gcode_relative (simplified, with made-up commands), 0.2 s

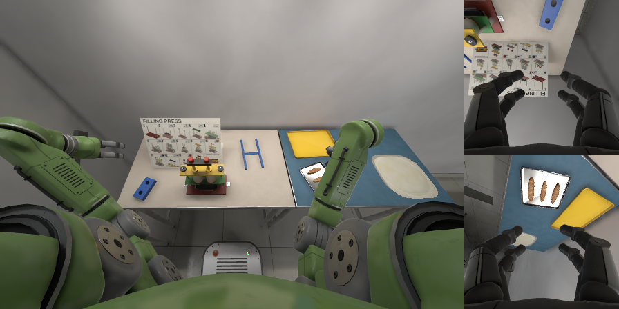R 443 -456 1139, 25 -43 -87, 87 50 0, 59, tips 19 -38 146, 18 37 146, -18 38 146, -18 -37 146. L 444 454 1198, 49 -2 -87, 3 100 -1, 60, tips 18 38 147, 18 -38 146, -18 -37 147, -18 38 147. Base. Camera 103 1 1674, 56 0 -83, -1 -100 0

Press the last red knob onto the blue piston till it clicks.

T1 G91 G1 X0.0 Y0.0 Z0.0 A0.0 B0.0 C0.0 S59.5
T2 G91 G1 X-3.0 Y6.0 Z-4.4 A0.1 B-0.5 C1.2 S59.7
